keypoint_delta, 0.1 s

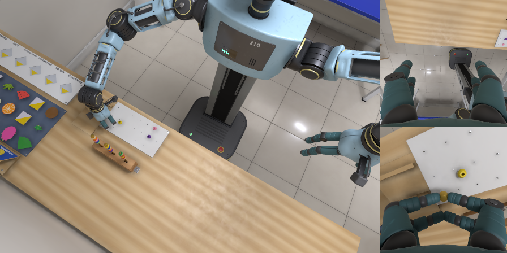R -324 1042 442, 0 100 0, 65 0 -76, 8, tips 19 -12 108, 19 12 109, -19 6 107, -19 -5 107. L 386 560 149, 0 100 0, -89 0 46, 112, tips 19 66 131, 19 -66 131, -19 -66 131, -19 66 131. Base. Camera 1078, 6 93 37, 100 -6 0

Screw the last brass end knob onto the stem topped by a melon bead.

R506434495501499487502499514t500506496i500491494m500494495r500506495 L500500500500500500500500500 B500500500
